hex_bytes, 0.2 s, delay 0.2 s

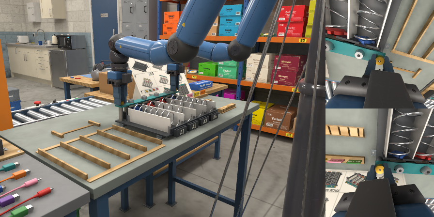R 62 268 1342, 0 100 0, -42 0 -91, 24. L -168 268 1064, 0 100 0, -55 0 -84, 24. Base. Camera 1219, 0 27 96, 100 -1 0

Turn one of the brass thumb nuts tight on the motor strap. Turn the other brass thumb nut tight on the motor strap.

80080080080080080095E7FE7F8802800800800A37800800800
